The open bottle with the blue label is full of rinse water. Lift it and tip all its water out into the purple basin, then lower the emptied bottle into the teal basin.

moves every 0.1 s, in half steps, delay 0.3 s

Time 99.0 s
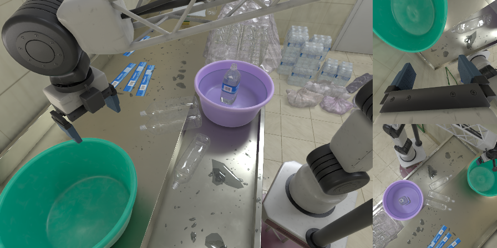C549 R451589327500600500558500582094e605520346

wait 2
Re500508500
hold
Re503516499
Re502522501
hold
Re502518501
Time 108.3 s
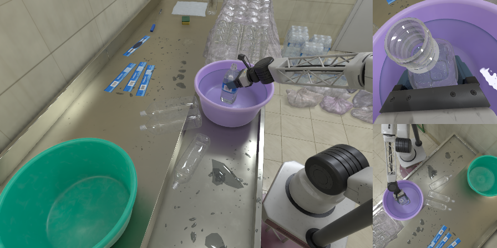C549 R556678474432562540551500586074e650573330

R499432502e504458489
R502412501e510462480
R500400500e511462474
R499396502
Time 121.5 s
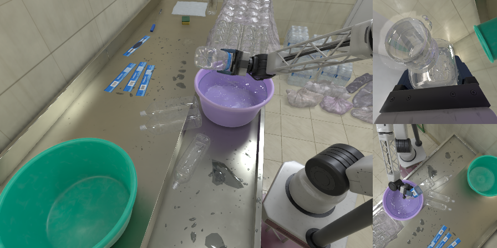C549 R532624440404479482489589455073e646546339

R452466443555476491500e521502485
R445462437555474491500
R441462432554474492500
R437462430552472494500
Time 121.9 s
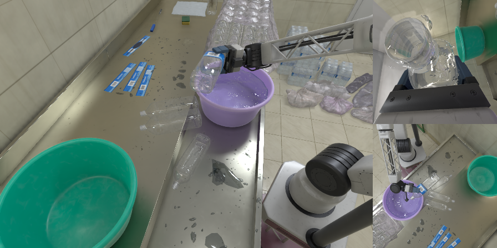C549 R523619430408496462498600495073e650546337

R434464428551472496500
R432468427552472499500
R430468423553472501500
R428470422551470505500
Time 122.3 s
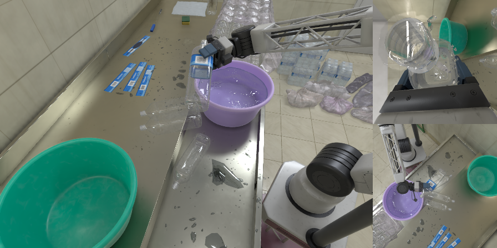C549 R509610415418520447500594535073e653545337

R425474420550468509500
R421478418549468511500
R417480413546468513500e476500528
R415482412544468517500e469502528
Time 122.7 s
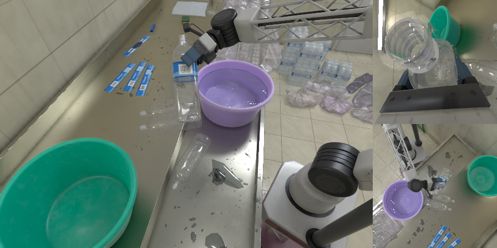C549 R494604398430541442487573568073e653543342

R415486412541468518500e460500527
R415492412535468519500e450500526
R414494411531468519500e442502523
R414498411526468518500e432504520
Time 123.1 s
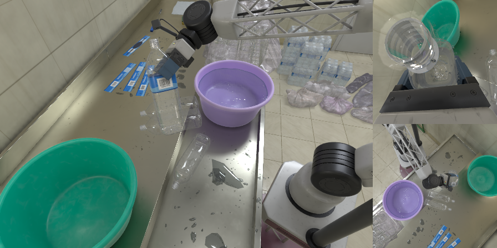C549 R476600380438555443462542582073e646543348

R415500409522466518500e425506516
R415502409517466518500e418508512
R415502409514468515500e412510510
R415502409511468513500e405512506
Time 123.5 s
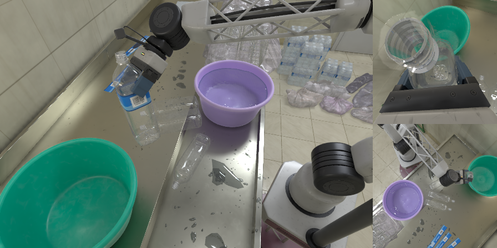C549 R457598361445560442438517577073e632543352

R415504409505468510500e396514503
R415508409501466505500e389516499
R418516411501468503500e385520496
R422528416499468502500e386536492
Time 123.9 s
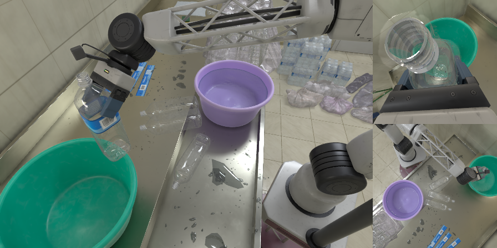C549 R439598341454561436420501559073e613546354

R428548422497470501500e390546490
R434570428498474499500e395546488
R446592442498484499500e415542486
R459606456e437540488
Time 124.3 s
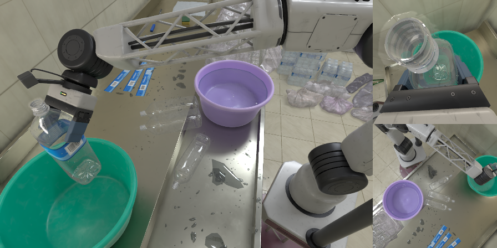C549 R421602322470561427407499538073e589552352

R473614475e456538492
R486618485e466536494
R495612492e474534496
R498600499e478530498
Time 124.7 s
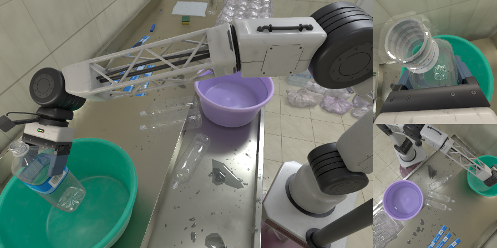C549 R410623311478561424404500528073e574561350

R499582502e482526499
R500564500
R502544501
R502528501
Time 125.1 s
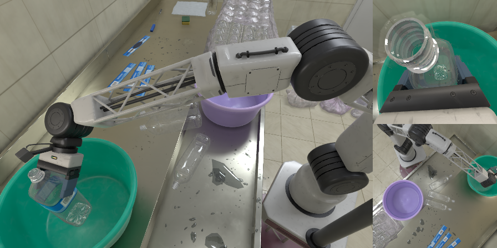C549 R409646309477561424404500528073e569568350

R500514500
R500506500501500498500
hold
hold
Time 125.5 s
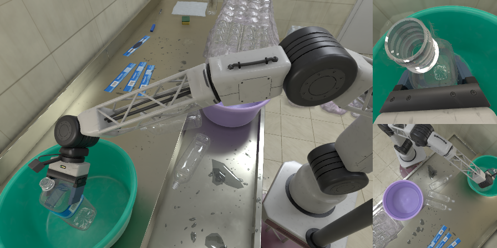C549 R409655309477561424404499528073e567570349

hold
R500504500
R500508500
R500510500
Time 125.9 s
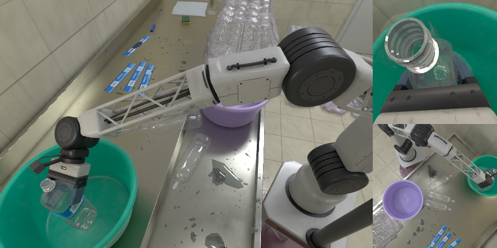C549 R409655309478561424404500528073e567570349

R500510500
R500512500
R500500500
hold
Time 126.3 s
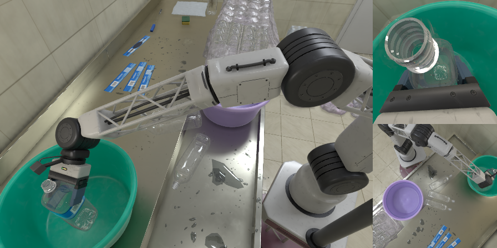C549 R409656309478561424404500528073e567570349

hold
hold
hold
hold
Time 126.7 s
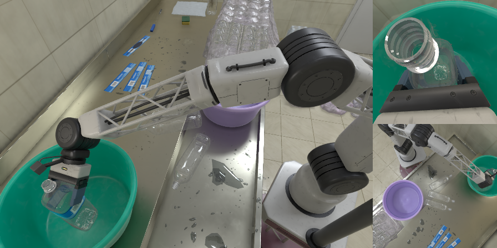C549 R409656309478561424404500528073e567570349

R500500500500500500521
hold
hold
hold
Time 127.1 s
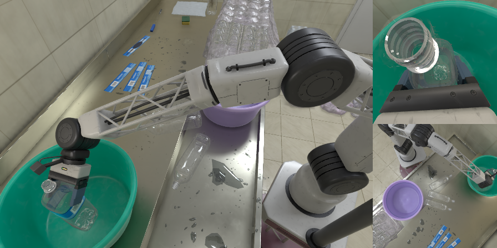C549 R409656309478561424404500528073e567570349

hold
hold
R499496502
R500482507
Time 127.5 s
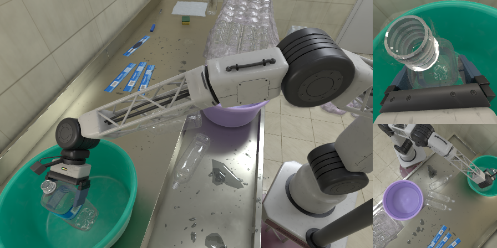C549 R409656309478561424404500528094e567570349

R503464514
R507438520
R508416526
R509402528
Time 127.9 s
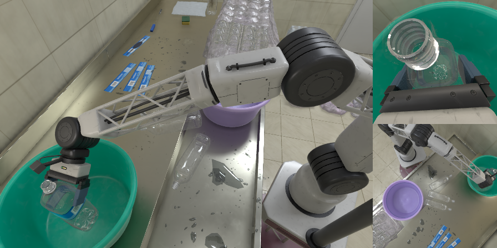C549 R409654311478561424404500529094e568569350

R508404526
R505410522
R504426516
R503448511
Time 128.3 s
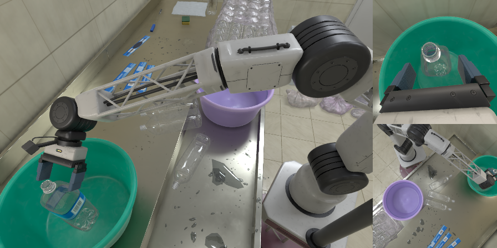C549 R411636316478561424404500528094e574562352

R503468507
R501486503
hold
hold
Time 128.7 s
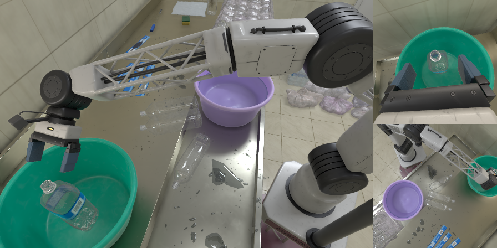C549 R412621319478561424404500528094e577558353

hold
hold
hold
hold
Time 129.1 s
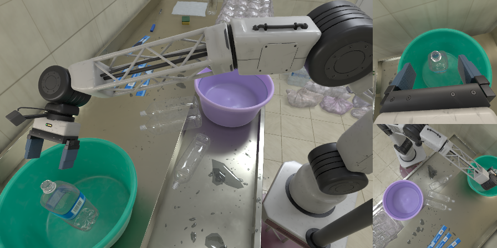C549 R412620320478561424404500528094e577558353

hold
hold
hold
hold
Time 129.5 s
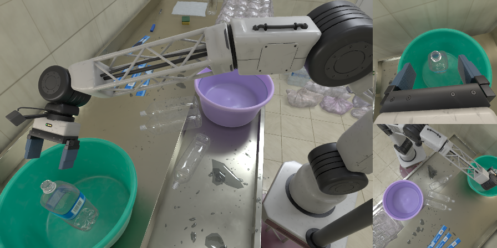C549 R412620320478561424404500528094e577558353

hold
hold
hold
hold
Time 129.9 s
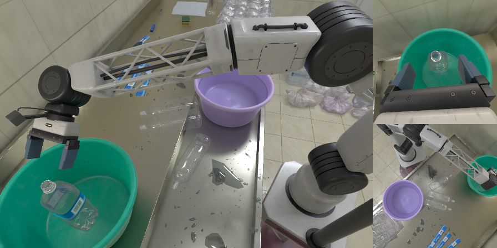C549 R412620320478561424404500528094e577558353

hold
hold
hold
hold
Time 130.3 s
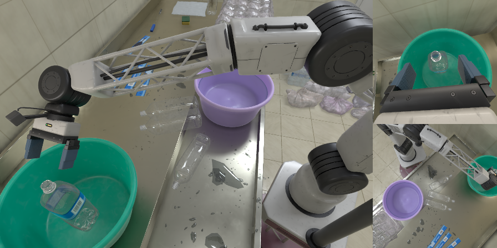C549 R412620320478561424404500528094e577558353

done
